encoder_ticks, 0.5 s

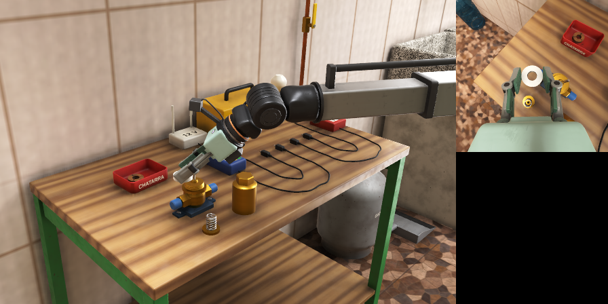R joints -56 88 207 207 -18 -44 -155, 674 826 137, 58 46 -68, 62 -78 0, 41. Torso joints 585. Camera -34 1407 602, 64 -64 -42, -70 -71 2
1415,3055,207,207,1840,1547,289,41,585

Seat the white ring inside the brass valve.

1457,3041,195,194,1839,1562,290,31,585
